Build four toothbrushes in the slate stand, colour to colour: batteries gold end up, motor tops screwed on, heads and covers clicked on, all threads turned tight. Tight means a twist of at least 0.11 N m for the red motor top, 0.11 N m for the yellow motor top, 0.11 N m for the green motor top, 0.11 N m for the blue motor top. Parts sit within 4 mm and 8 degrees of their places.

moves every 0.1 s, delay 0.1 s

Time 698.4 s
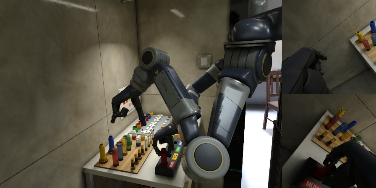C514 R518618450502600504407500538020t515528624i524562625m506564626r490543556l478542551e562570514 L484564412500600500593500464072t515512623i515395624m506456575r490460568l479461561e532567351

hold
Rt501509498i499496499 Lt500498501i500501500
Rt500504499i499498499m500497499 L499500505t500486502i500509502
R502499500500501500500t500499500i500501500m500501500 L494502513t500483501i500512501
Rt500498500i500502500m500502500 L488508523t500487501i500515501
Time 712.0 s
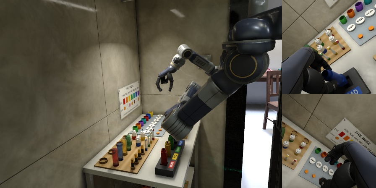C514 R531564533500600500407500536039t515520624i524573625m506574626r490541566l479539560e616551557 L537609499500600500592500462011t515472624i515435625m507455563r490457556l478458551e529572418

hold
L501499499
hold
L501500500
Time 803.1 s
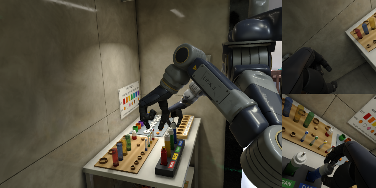C514 R538605499496600501414496551024t513527624i524566625m506566625r490543556l478542551e619577536 L507564398500600500593500463014t515473624i515433626m506456574r490460566l479461560e556553326

R499499501500473496500t501494500i500506500m500506500r500499502l500498503
R500500501500458498500t501496500i500503500m500504500r500498506l500499503
R501500501499450499500r500499504l501498505
R502499501499453500500l500500503
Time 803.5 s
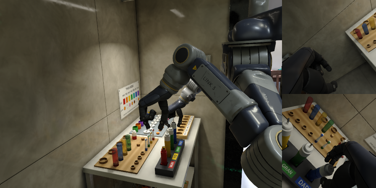C514 R537606499501600501400501494035t514522624i524572625m506572625r490541561l478540555e623557553 L507564399500600500593500463014t515473624i515433626m506456574r490460566l479461560e556553326

R501499500499458501500r500498503l500500503
R501499499499462501500t501500501r500498503l500500502
R500498500499467501500r500499503
R499499501500471500500e472457508
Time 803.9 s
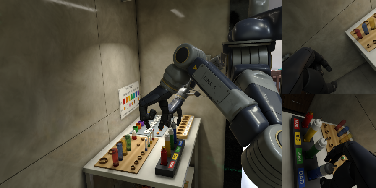C514 R537605499500600500420501440035t515521625i524571625m506572625r490539564l478540558e613528563 L507564399500600500593500463014t515473624i515433626m506456574r490460566l479461560e556553326

R499500501500473500500r500501502l501500501e485493501
R501499499499470500500
R502499498499463500500l500499501
R501499499499458501500
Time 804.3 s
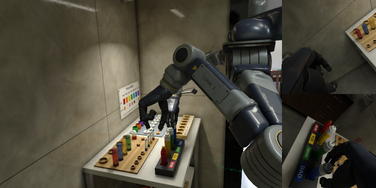C514 R537605500501600501450501413035t515522625i524571625m506572625r490540566l479540559e609527564 L507564399500600500593500463014t515473624i515433626m506456574r490460566l479461560e556553326

R501500499499452500500e465514495
R501500499500447500500
R500500499500444500500e444500488
R501500499500443500500
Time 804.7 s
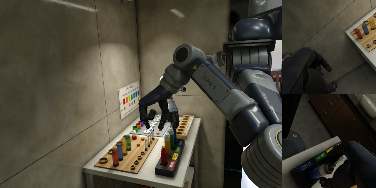C514 R537605499500600499534499406035t515522625i524571625m506572625r490540566l478539560e588534559 L506564399500600500593500463014t515473624i515433626m506456574r490460566l479461560e556553326

R502499499501444501500e446493480
R502499499501444501500
R502500500501444500500e454490475
R501500500500444500500
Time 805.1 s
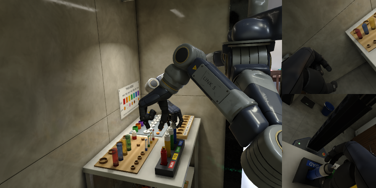C514 R537605499499600500589500455035t515522625i524571625m506572625r490540566l478539560e572532552 L507564399500600500593500463014t515473624i515433626m506456574r490460566l479461560e556553326

R501500501500444500500e467488476
R502500500501444500500
R502499500501451500500e479486482
R502499500500462500500
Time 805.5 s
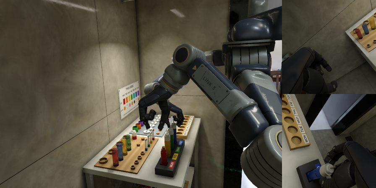C514 R537605499500600500589500545035t515522625i524571625m506572625r490540566l478539560e556525539 L506564398500600500593500463014t515473624i515433626m506456574r490460566l479461560e556553326

R501500500500477500500
R501500500
R502500501500499500500
hold
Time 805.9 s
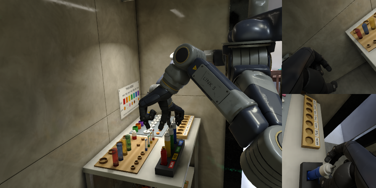C514 R537605499500600500578500562035t515522625i524571625m506572625r490540566l478539560e554524537 L506564398500600500593500463014t515473624i515433626m506456574r490460566l479461560e556553326

Rt500503500m500498500
Rt500507500i500497501m500495500
R501500500500500500500m500495500
Rt500506500i500496501m500495500
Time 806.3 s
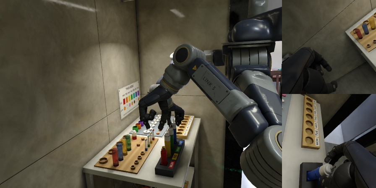C514 R537605499500600500578500562027t515527625i524569626m506568625r490540566l478539560e554524537 L507564398500600500593500463014t515473624i515433626m506456574r490460566l479461560e556553326

Rt500506500i500494500m500495500
Rt500501500i500493500m500494500
Rt500500499m500500499
Rt501512496i499495498m500496498r500500499l501500499
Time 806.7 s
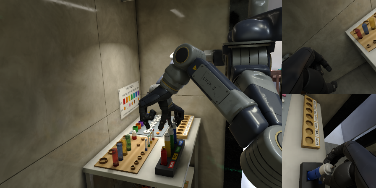C514 R537605499500600500578500562023t515527625i524564626m506564626r490540566l478539560e554524537 L507564398500600500593500463014t515473624i515433626m506456574r490460566l479461560e556553326

R501500501500501500500t502525492i499492497m500492496r500500497l501500497
R501500500500509500500t503528490i498489496m499489496
R501500500500520500500t502522493i498490497m499490497r500500497l501500497e505503505
R501500500500534500500t503522493i498489496m500490496r500500497l501501497
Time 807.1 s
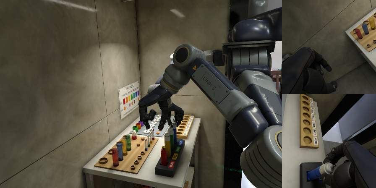C514 R537606499500600500587499550019t514531624i524565626m506565625r490540563l479539557e555525538 L506564398500600500593500463014t515473624i515433626m506456574r490460566l479461560e556553326

R501500500500546501500r500500497e518512516
R501500501500552501500t504523492i498488496r500500497l500500498
R501500501499553500500t504525491i498488496m499489495r500500497l500500498e529511522
R501500501499553500500t504527490i498487496m499487495l500500498
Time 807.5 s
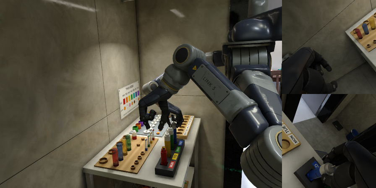C514 R537606499500600500599500487019t514530624i524565625m507565625r491540560l479540554e561529544 L506564398500600500593500463014t515473624i515433626m506456574r490460566l479461560e556553326

R501500501500554500500t505529488i498486495r500501498l500501498e539508523
R502499501500554500500
R502500501500553501500i497485495r499501498l500501499e549507520
R501500500500553501500
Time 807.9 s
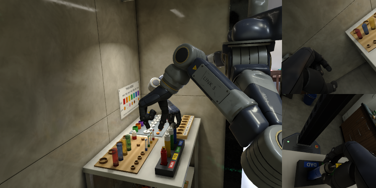C514 R537606499500600500557500418019t515531624i525565625m506565625r491541558l479540552e578533555 L507564399500600500593500463014t515473624i515433626m506456574r490460566l479461560e556553326

R501499500500554500500e552502513
R502500500500554500500t504528489r500502499l500501499
R501500500501553500500e544489507
R501500500500546500500
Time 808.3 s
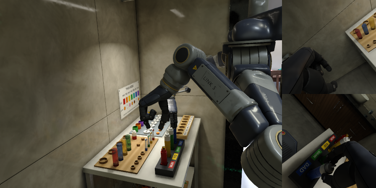C514 R537606500500600500478500402019t515531624i524565625m506565625r490542556l478542551e601534562 L507564399500600500593500463014t515473624i515433626m506456574r490460566l479461560e556553326

R501500500500537500500e515479503
R501500500500531500500e507481502
R501500499500530500500e515505499
R501500499500530500500e528537493
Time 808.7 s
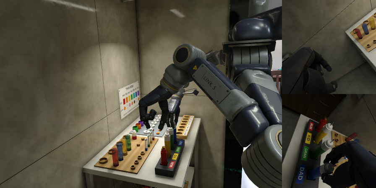C514 R537606500501600500430501429019t515531624i524565625m506565625r490543556l478542550e610526564 L507564399500600500593500463014t515473624i515433626m506456574r490460566l479461560e556553326

R501500500500531500500
R501500501500533500500
R500500500501538500500
R500500500501546500500
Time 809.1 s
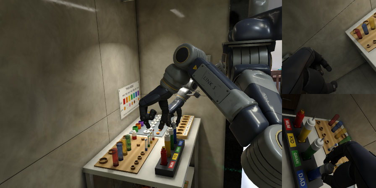C514 R538606499500600499402500478019t515531624i524565625m506565625r490543556l478542550e624552555 L507564399500600500593500463014t515473624i515433626m506456574r490460566l479461560e556553326

R499500500501552500500
R499500501501554500500
R501500500501540499500
R502500499501518499500
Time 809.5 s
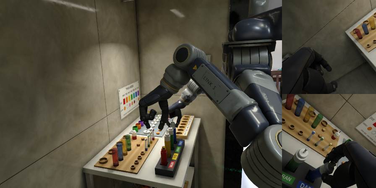C514 R537606499500600499412500548019t515531624i524565625m506565625r490543556l478542550e619578535 L506564398500600500593500463014t515473624i515433626m506456574r490460566l479461560e556553326

R502500500
hold
hold
hold
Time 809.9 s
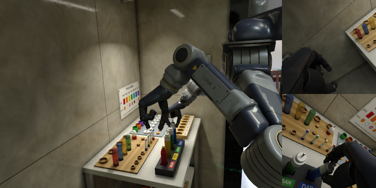C514 R537606499500600500414500552019t515531624i524565625m506565625r490543556l478542550e618579534 L507564399500600500593500463014t515473624i515433626m506456574r490460566l479461560e556553326

R501500500500500500500t504520493i498489496m500490496
R501500500500501500500t501506498i499497499m500497499
R501499500t500499500i500501500m500501500
R501499500500497500500t500498500i500502500m500502500
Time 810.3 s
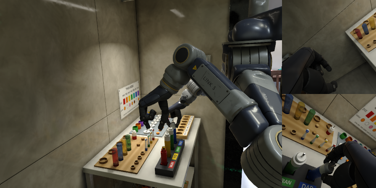C514 R537606499500600500415500552022t515529624i524566625m506566625r490543556l478542550e618579534 L507564398500600500593500463014t515473624i515433626m506456574r490460566l479461560e556553326

R501499500500487500500t500497500i500503500m500503500
R501499500500476500500t500496500i500504500m500504500
R501500500500461500500t500493500i500505500m500506500r500499502l500499501
R502500500499450500500t500495500i500503500m500503500r500498506l501498505
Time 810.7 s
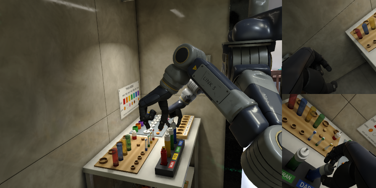C514 R537606499501600501402501517031t515525624i524571626m506571625r490543556l478542551e622568545 L507564398500600500593500463014t515473624i515433626m506456574r490460566l479461560e556553326

R502500501499452500500r500499505l500498504e505431545
R501499501499458501500r500497504l501499506
R500499500499461501500r500498504
R500498500499465500500l501500504e472441520
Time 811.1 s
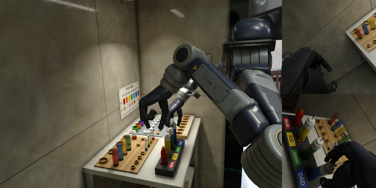C514 R538606499501600501412501452035t515522624i524572626m506572625r490539563l479539557e619538561 L507564399500600500593500463014t515473624i515433626m506456574r490460566l479461560e556553326

R499498500499469500500l500500502
R499499500500470501500r500501501
R500500500500467501500r500501501e491518497
R501500500499460500500r500501501
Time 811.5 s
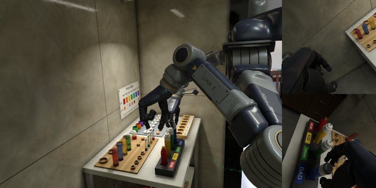C514 R537606500500600501439501420035t515522624i524572626m506572625r490540565l479539559e611527564 L506564399500600500593500463014t515473624i515433626m506456574r490460566l479461560e556553326

R502499499499453500500
R501499499500448500500r500500501
R500500499500445500500e447502492
R500500498500444500500
